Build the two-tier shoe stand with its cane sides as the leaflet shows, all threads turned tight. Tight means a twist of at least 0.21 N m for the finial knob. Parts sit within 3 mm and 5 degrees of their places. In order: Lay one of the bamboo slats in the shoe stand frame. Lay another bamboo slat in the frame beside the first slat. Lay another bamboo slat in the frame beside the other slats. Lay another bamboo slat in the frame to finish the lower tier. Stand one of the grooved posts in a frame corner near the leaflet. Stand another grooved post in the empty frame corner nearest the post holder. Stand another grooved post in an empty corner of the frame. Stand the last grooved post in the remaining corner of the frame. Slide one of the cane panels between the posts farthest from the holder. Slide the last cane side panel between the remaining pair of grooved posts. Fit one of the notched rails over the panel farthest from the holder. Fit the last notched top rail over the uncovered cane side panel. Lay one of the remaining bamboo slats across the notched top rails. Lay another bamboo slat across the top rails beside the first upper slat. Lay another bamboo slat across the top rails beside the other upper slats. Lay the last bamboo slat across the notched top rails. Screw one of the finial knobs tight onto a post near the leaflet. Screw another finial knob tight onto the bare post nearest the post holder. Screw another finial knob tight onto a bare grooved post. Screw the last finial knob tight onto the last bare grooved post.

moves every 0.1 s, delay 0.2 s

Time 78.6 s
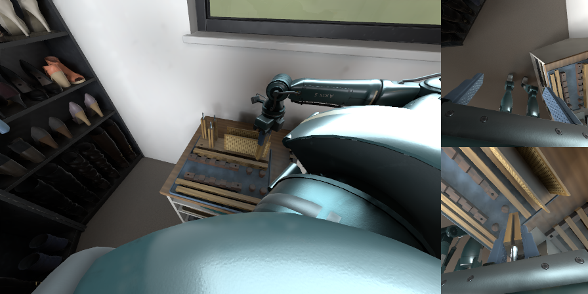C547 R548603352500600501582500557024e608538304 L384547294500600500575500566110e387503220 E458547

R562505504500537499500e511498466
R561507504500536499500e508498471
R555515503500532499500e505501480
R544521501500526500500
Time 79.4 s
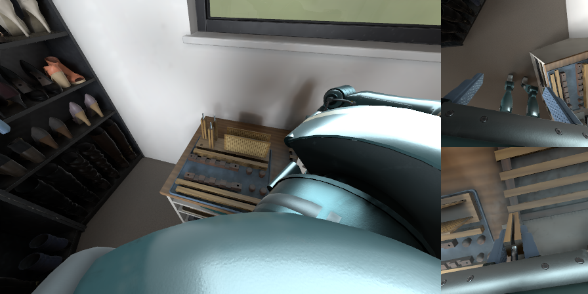C547 R590612352500600500596500471024e614537283 L384547294500600500575500566110e387503220 E458547

R497500491
R499500497
hold
hold
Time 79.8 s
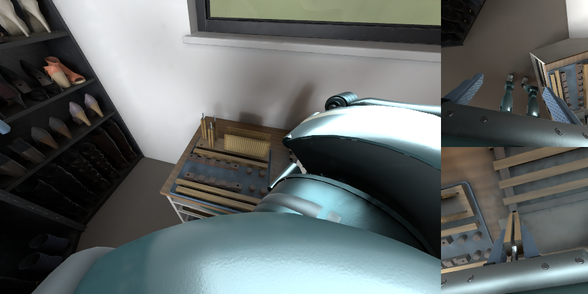C547 R589613346501600500596499471024e615536279 L384548294500600500575500566110e387503220 E458547

R500506500
R500513500e500505503
R499514500
R499512500
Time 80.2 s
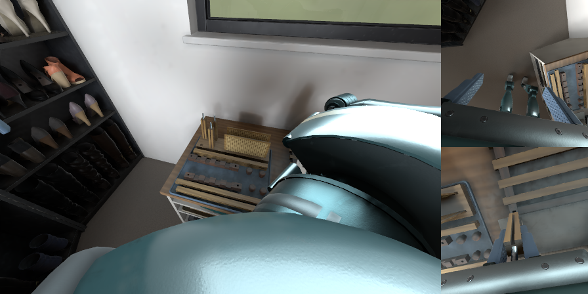C547 R589616346501600500596499471024e615537280 L384548294500600500575500566110e387503220 E458547

R500509500
R500507500
R500504500
hold
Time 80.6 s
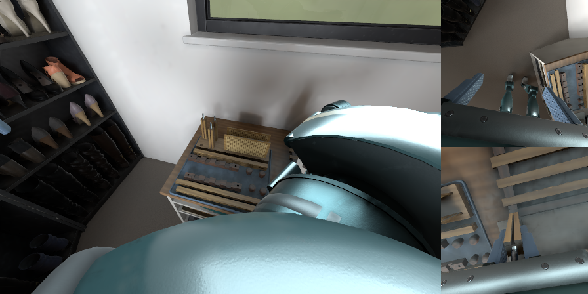C547 R589620346501600500596499471024e614538281 L384548294500600500575500566110e387503220 E458547

hold
hold
R500505500
R500510500
R500510500
